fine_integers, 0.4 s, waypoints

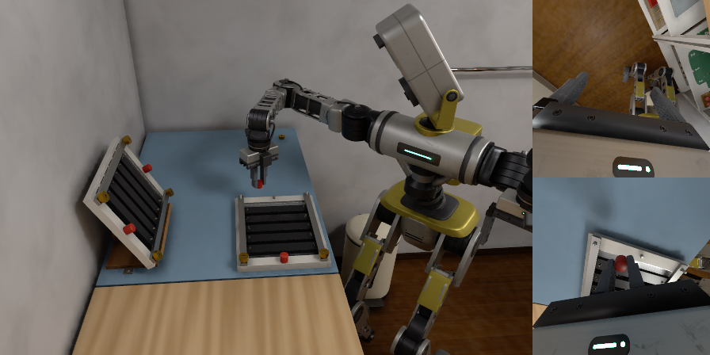R 293 -402 89, 1 -1 -100, -97 23 -1, 20. L 300 300 222, 0 0 -100, -7 -100 0, 110. Base. Camera 1129 361 818, -64 -56 -53, -66 75 0
29282,-40214,8899,-19495,24629,-237,2049,29969,30003,22199,31389,-1056,41,11000,0,0,0

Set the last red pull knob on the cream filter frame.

25741,-37057,5908,-19255,24849,-37,0,29986,30022,22224,31387,-1057,50,11000,-1,-1,1
